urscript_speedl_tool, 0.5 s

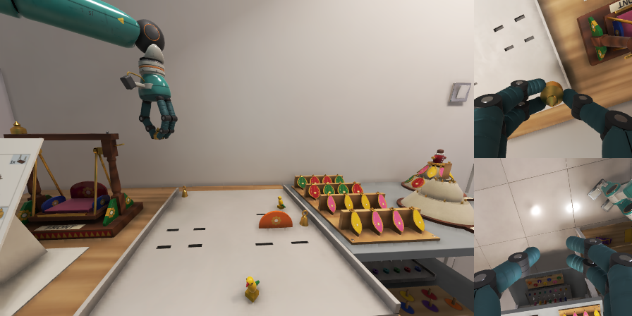R 466 -41 -207, 0 100 2, -100 0 9, 29, tips 0 -24 145, 12 23 146, -12 23 147. L -220 20 447, 0 100 0, -93 0 37, 17, tips 0 18 145, 12 -16 146, -12 -15 145. Base. Head 46 11. Camera 287, 0 20 98, 100 0 0

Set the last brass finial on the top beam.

speedl(in_tool([0.000, 0.000, 0.000, 0.00, 0.00, 0.00]), a=5) # right
rq_move(195) # right
set_thumb([0.000, 0.000, 0.000]) # right
set_index([0.000, 0.000, 0.000]) # right
set_middle([0.000, 0.000, 0.000]) # right
speedl(in_tool([0.083, 0.180, -0.126, 0.00, 0.00, -1.21]), a=5) # left
rq_move(251) # left
set_thumb([0.000, 0.000, 0.000]) # left
set_index([0.000, 0.000, 0.000]) # left
set_middle([0.000, 0.000, 0.000]) # left
set_base([0.000, 0.000, 0.000])
set_head([0.00, 0.00])
